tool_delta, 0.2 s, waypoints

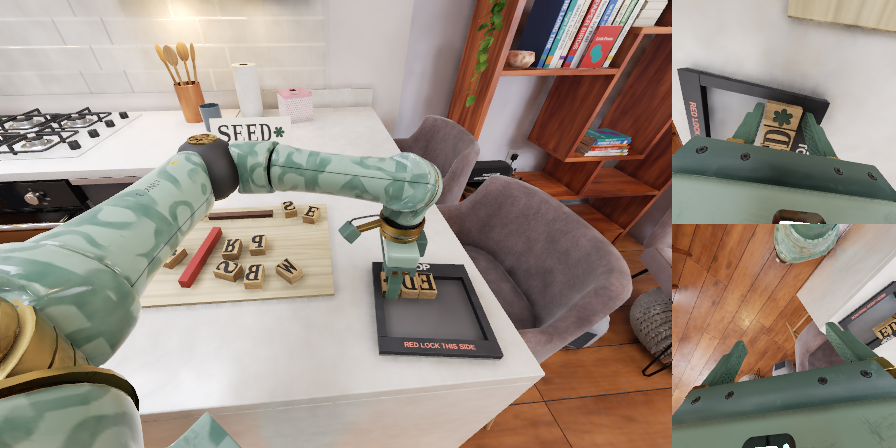R 336 179 1, 0 100 0, -83 0 56, 110. L 102 403 326, 0 100 0, 4 0 100, 54. Base. Head 34 39. Camera 433, 0 63 77, 100 0 0

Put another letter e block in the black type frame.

R500500500 L503503477500500498506 B500500500
